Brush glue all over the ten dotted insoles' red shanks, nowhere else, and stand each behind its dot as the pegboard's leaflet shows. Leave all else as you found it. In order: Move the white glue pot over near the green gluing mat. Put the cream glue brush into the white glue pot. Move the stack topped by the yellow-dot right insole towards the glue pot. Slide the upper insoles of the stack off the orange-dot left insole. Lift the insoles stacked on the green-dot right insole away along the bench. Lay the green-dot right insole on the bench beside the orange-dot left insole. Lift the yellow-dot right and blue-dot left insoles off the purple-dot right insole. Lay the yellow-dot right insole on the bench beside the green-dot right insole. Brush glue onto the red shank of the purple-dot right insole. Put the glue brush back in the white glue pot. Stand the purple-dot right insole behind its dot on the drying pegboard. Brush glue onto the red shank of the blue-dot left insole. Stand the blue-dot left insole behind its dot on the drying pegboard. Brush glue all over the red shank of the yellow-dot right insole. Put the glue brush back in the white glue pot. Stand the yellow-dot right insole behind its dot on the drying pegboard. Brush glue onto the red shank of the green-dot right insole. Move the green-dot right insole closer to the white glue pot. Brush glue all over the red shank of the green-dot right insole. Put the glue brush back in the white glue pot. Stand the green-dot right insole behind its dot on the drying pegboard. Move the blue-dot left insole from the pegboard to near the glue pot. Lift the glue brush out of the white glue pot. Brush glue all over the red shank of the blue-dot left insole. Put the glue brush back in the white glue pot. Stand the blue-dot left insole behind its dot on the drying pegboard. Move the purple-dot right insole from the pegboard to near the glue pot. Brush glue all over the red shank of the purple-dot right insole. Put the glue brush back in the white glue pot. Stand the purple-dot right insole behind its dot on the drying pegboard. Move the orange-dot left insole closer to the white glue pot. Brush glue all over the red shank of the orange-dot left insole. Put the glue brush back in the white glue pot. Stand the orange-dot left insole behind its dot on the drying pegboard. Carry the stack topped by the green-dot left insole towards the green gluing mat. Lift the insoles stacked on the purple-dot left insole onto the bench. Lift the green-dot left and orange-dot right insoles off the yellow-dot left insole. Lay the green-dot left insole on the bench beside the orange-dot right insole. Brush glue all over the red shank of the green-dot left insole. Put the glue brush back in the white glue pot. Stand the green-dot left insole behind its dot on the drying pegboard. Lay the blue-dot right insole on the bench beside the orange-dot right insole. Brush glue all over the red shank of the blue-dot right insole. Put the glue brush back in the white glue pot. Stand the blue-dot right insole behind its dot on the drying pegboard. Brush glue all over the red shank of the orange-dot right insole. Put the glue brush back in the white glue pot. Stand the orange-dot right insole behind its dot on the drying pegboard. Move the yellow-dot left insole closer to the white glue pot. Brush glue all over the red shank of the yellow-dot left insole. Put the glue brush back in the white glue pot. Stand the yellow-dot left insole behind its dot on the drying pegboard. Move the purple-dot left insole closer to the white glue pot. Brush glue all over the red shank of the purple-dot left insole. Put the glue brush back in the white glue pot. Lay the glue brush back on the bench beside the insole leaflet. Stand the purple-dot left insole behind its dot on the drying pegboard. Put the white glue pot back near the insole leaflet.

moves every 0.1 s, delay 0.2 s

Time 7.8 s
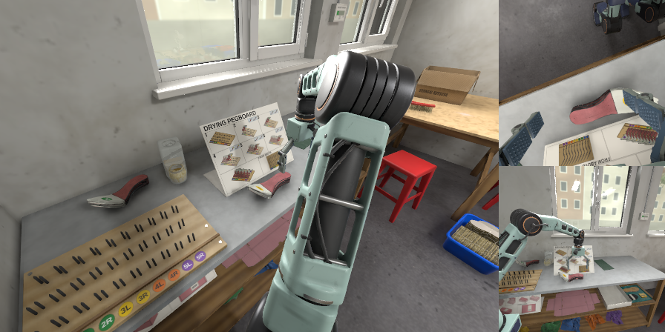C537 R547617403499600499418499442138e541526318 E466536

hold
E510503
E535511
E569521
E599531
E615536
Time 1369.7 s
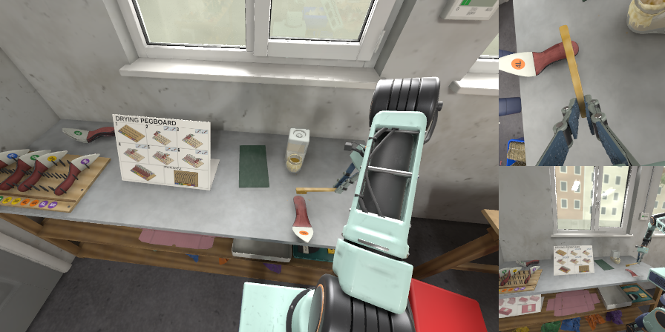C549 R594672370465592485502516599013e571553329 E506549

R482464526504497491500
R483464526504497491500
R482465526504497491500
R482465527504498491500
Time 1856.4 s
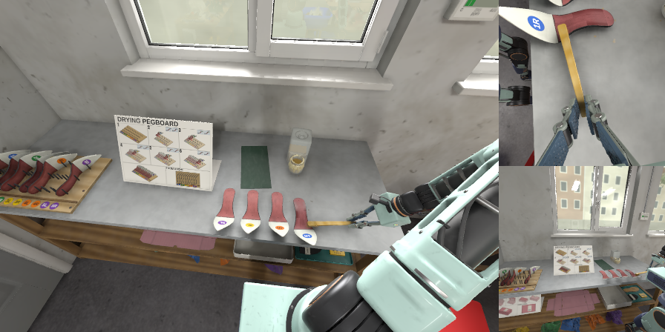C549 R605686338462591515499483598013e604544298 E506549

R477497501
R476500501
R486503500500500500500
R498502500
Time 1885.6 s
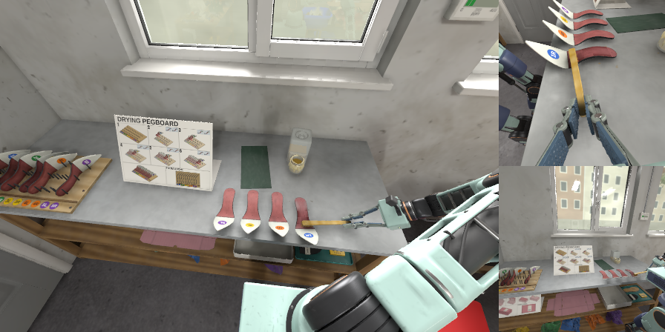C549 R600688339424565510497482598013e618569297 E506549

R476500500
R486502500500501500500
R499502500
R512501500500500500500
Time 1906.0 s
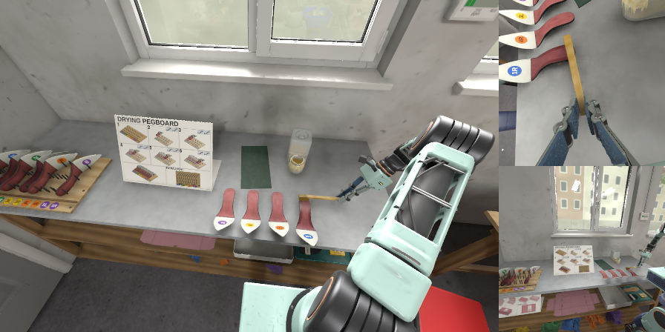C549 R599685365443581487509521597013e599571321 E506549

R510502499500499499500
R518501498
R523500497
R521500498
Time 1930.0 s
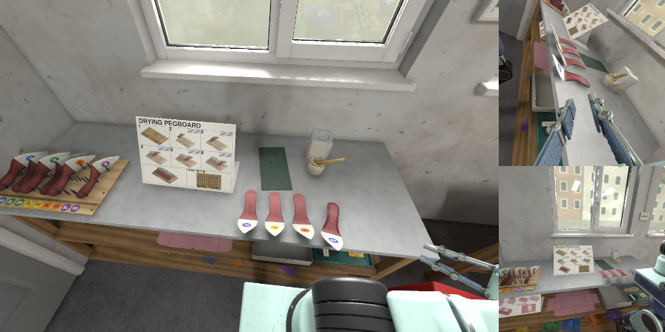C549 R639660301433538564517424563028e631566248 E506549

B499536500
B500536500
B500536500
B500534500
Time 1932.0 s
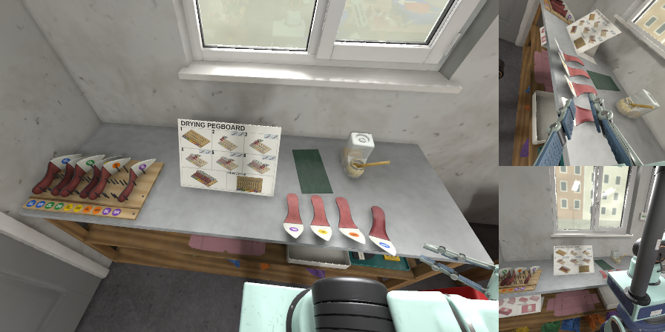C549 R639661301433538564517424563028e629567248 E506549

R497533500
R498529500500500501500
R499519500
R500509500
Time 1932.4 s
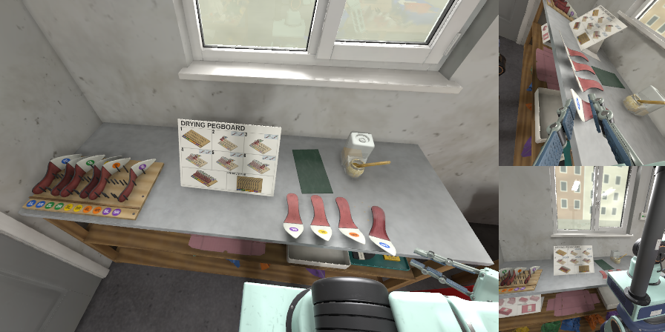C549 R638671301433538564517424562028e631575249 E506549

R500503500500500499500
R500500500
hold
R500500500
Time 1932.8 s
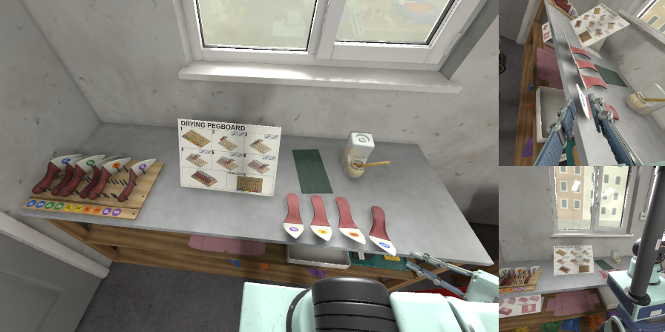C549 R638676301433537564517424562028e632580249 E506549

R498504503
R495508507
R492511512500501500500
R490513514
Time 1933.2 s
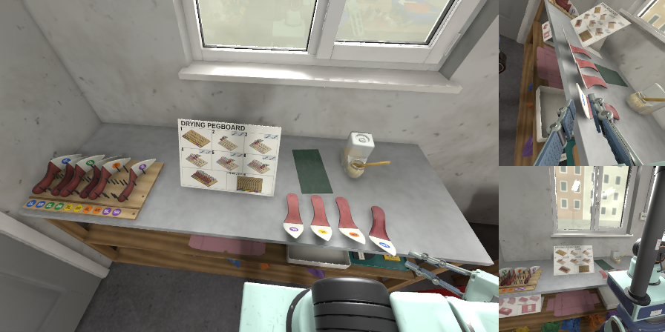C549 R637677302433537564517424562028e632580249 E506549

R488511514500501500500
R487509513
R489507511
R492505509
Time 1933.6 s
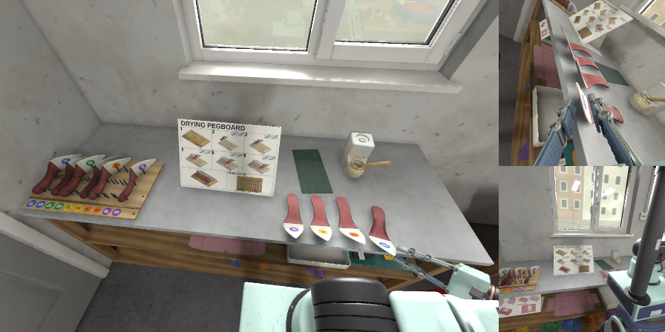C549 R632682308434537565518424562028e633581251 E506549

R496503505
hold
hold
R500500500500500500472
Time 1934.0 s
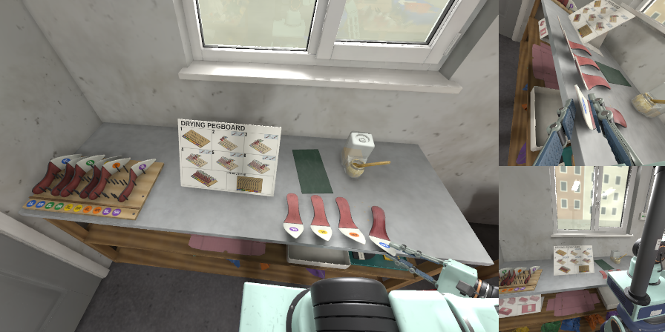C549 R629684311434537565518424562028e633582253 E506549

hold
hold
hold
hold
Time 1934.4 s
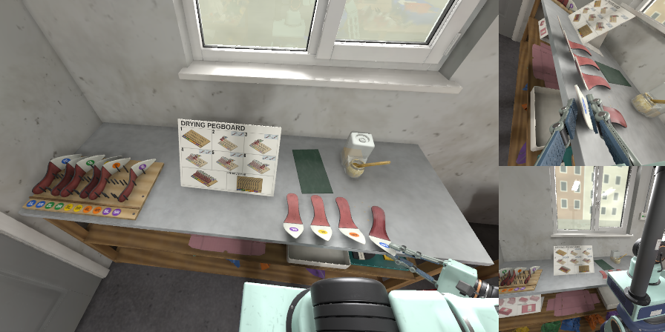C549 R629684311434537565518424562015e633582253 E506549

hold
hold
hold
hold
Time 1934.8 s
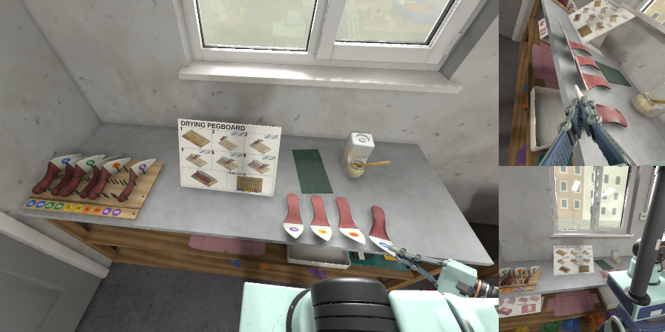C549 R629684311434537565518424562003e633582253 E506549

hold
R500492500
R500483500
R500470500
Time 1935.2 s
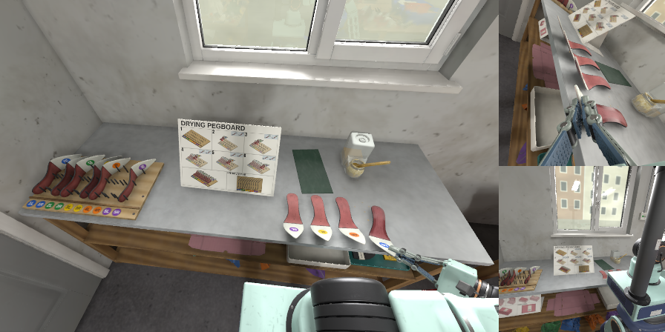C549 R629684311434537565518424562003e633582253 E506549

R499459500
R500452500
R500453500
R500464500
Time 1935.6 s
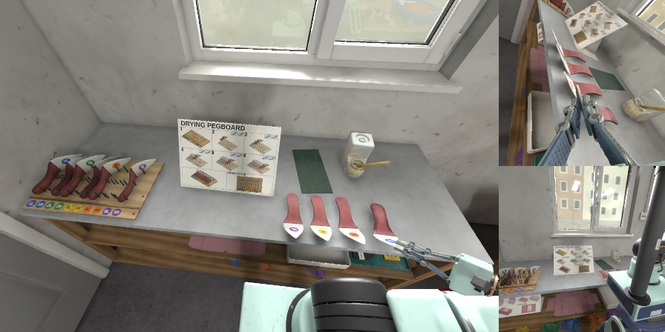C549 R629669311434538565518424562008e630570252 E506549

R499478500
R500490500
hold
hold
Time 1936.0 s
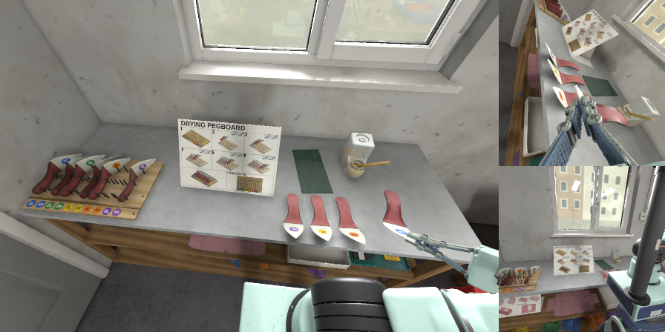C549 R629655311434538565518424562003e626557252 E506549

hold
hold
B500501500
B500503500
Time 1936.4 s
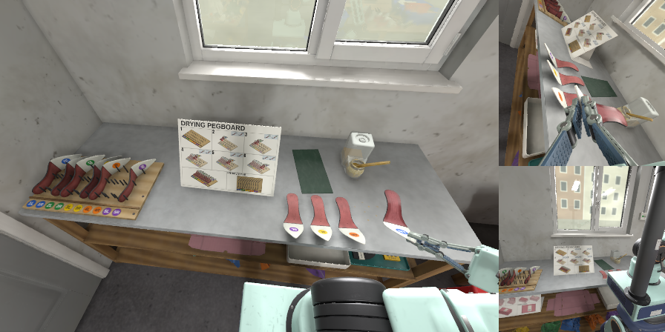C549 R629655311434537565518424562003e626557252 E506549

B500505500
B500507500
B500510500
B500512500
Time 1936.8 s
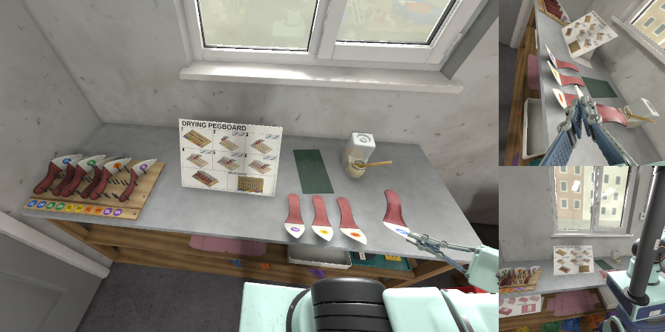C549 R629655311434537565518424562003e626557252 E506549

B500514500
B500515500
B500517500
B500519500
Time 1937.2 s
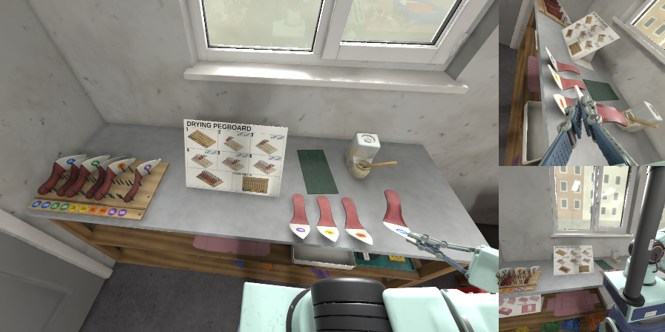C549 R629655311434537565518424562003e626557252 E506549

B500522500
B500523500
B500525500
B500527500
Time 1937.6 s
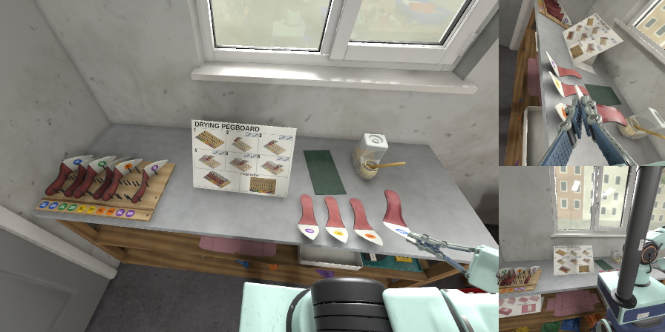C549 R629655311434537565518424562003e626557252 E506549

B500528500
B500529500
B500531500
B500533500
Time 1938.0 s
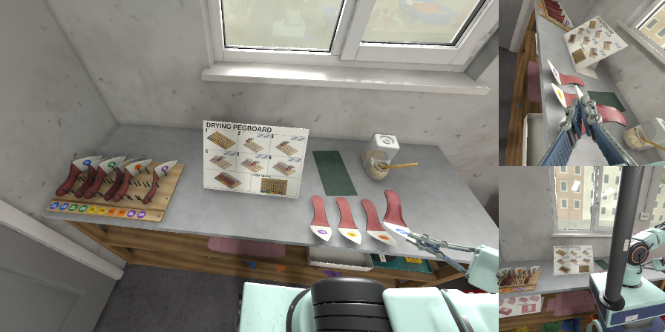C549 R629655311434537565518424562003e626557252 E506549

B499534500
B499534500
B500536500
B500537500
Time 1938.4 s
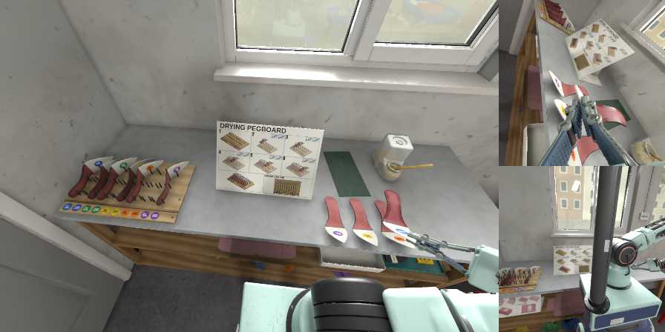C549 R629655311434537565518424562003e628557252 E506549

B500537500
B500538500
B500539500
B500539500
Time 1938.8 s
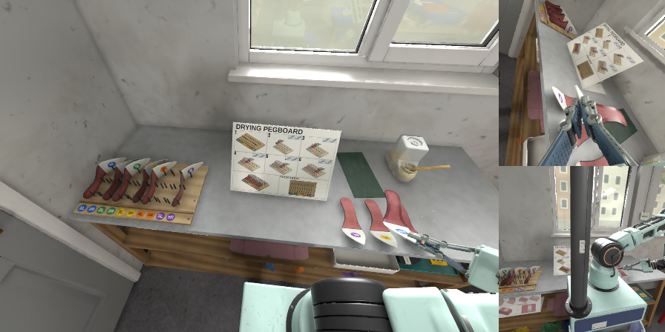C549 R629655311434537565518424562003e628557252 E506549

B500539500
B500539501
B500540501
B500541500
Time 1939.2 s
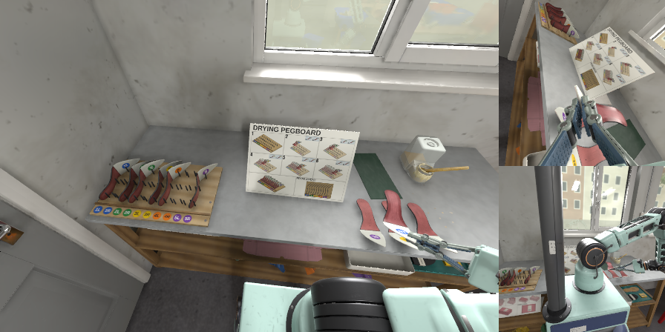C549 R629655311434537565518424562003e626557252 E506549

B500540499
B500540500
B499539500
B499539500
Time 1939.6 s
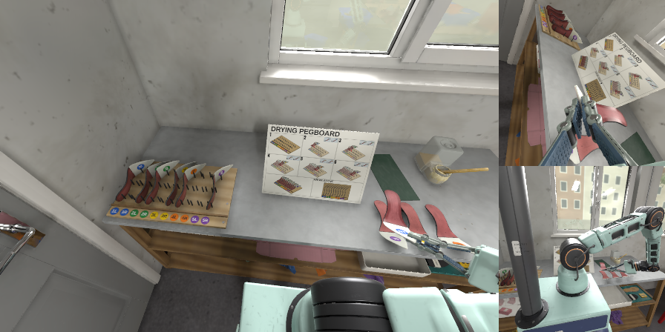C549 R629655311434537565518424562003e628557252 E506549

B500539500
B500538500
B500536500
B500535500
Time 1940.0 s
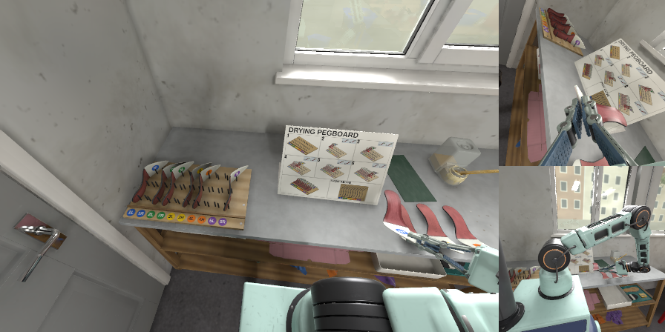C549 R629655311434537565518424562003e628557251 E506549

B500535500
B500534500
B500533500
B500531500
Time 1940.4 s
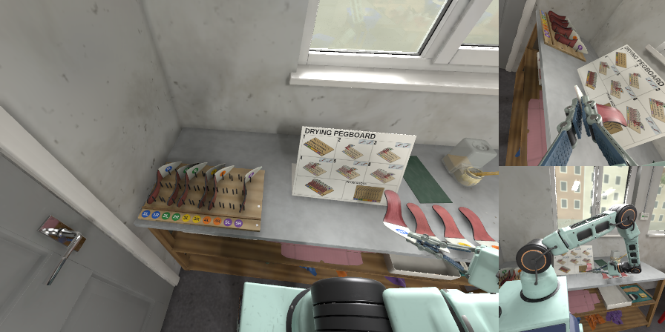C549 R629655311434537565518424562003e628557252 E506549

B500530500
B500529500
B500527500
B500526501
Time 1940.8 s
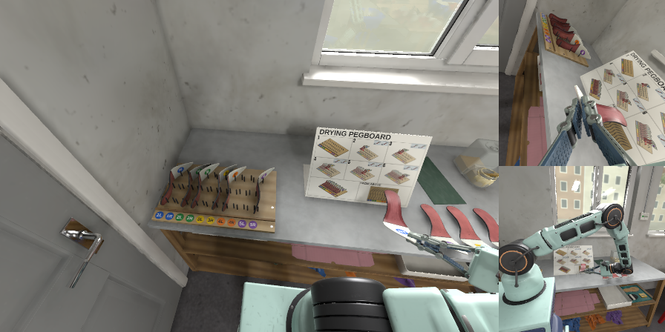C549 R629655311434537565518424562003e626557252 E506549

B500524501
B500522500
B500520499
B500518500
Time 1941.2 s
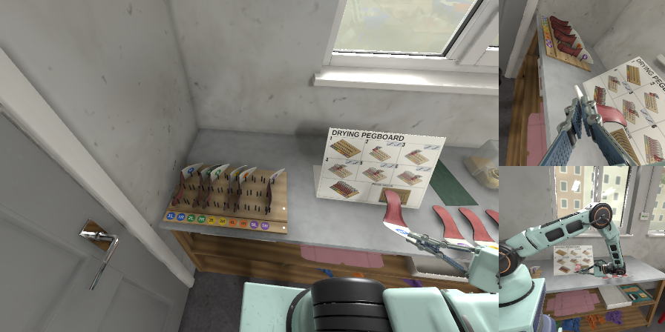C549 R629655311434537565518424562003e627557252 E506549

B500516500
B500514500
B500512500
B500510500
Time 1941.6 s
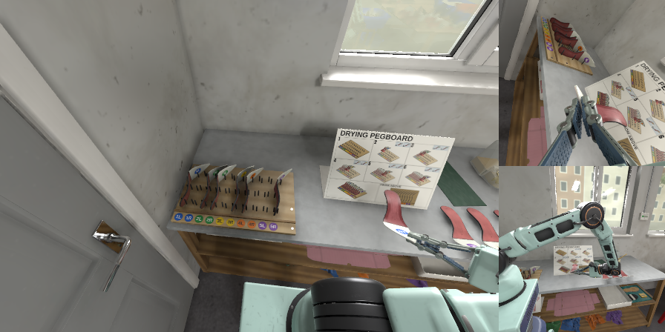C549 R629655311434537565518424562003e626557252 E506549

B500508500
B500506500
B500504500
hold
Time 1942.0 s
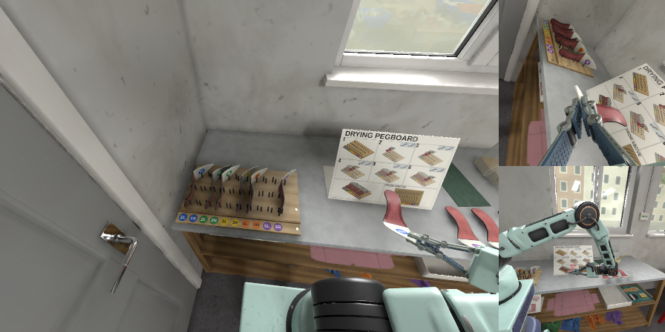C549 R629655311434537565518424562003e626557252 E506549

hold
hold
R492497504502497496500
R482493509504494492500
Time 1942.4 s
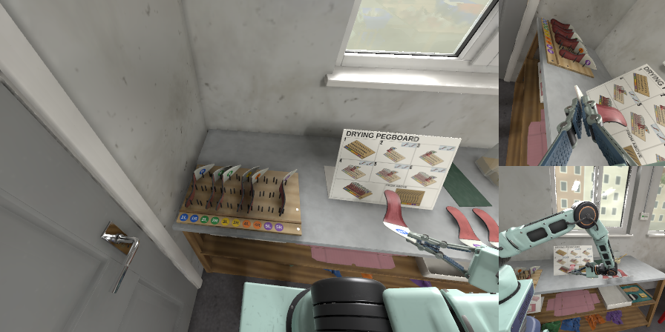C549 R629655311434537565518424562003e626557252 E506549

R469488517507489485500
R457484524511484480500
R450484527512481478500
R448487527513479478500
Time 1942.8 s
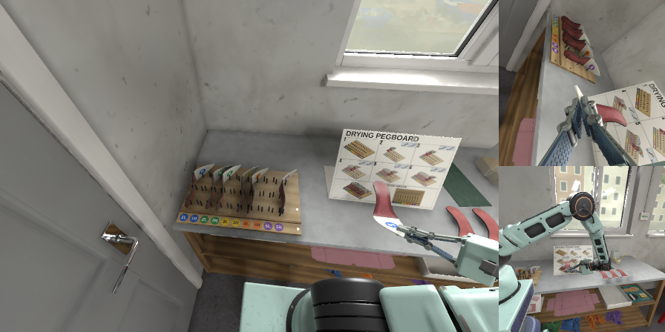C549 R621652315433541562503418558003e622550253 E506549

R448488528513478478500
R447489528513477479500
R448490528513477481500
R448492528514476482500
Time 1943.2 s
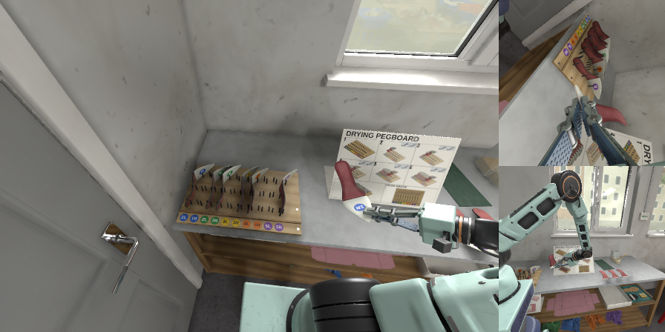C549 R595646328432555549454416531003e611534259 E506549

R447492529514474483500
R448493528513475484500
R449495528513474485500
R448495528513473486500
